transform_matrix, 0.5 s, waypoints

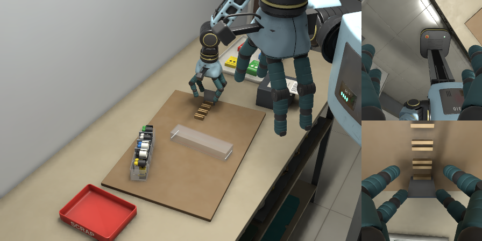R 236 -590 71, 0 0 -100, 74 -67 0, 53, tips 19 -34 131, 19 34 131, -19 27 131, -19 -27 131. L 462 197 634, 0 0 -100, 0 -100 0, 112, tips 19 66 131, 19 -66 131, -19 -66 131, -19 66 131. Base. Camera 766 705 1040, -25 -75 -61, -95 32 0
right matrix: 0.668 0.744 0.002 0.236 0.744 -0.668 0.001 -0.590 0.002 0.001 -1.000 0.071; gripper: 0.053; thumb: 0.019 -0.034 0.131; index: 0.019 0.034 0.131; middle: -0.019 0.027 0.131; ring: -0.019 -0.027 0.131
left matrix: 1.000 0.000 0.000 0.462 0.000 -1.000 0.001 0.197 0.000 -0.001 -1.000 0.634; gripper: 0.112; thumb: 0.019 0.066 0.131; index: 0.019 -0.066 0.131; middle: -0.019 -0.066 0.131; ring: -0.019 0.066 0.131
base: 0.000 0.000 0.000

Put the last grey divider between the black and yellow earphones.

right matrix: 0.668 0.744 0.002 0.240 0.744 -0.668 0.001 -0.587 0.002 0.001 -1.000 0.133; gripper: 0.052; middle: -0.019 0.021 0.130; ring: -0.019 -0.021 0.130
left matrix: 1.000 0.000 0.000 0.462 0.000 -1.000 0.001 0.196 0.000 -0.001 -1.000 0.634
